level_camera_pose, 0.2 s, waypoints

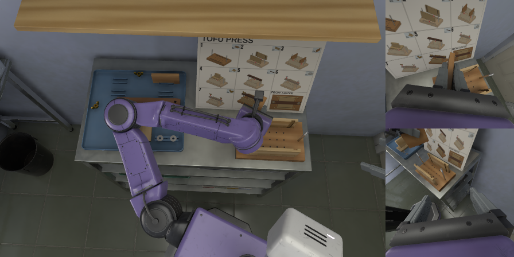R 540 840 226, -56 64 53, 69 0 72, 94. L 209 848 380, 37 65 66, 88 0 -48, 15. Base. Camera 1048, -1 94 35, 100 1 0
R635710307444564553569500572094 L552712345537565566588500452015 B500500500

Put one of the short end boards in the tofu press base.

R635710306444564553569500572094 L567708341524565572595500468000
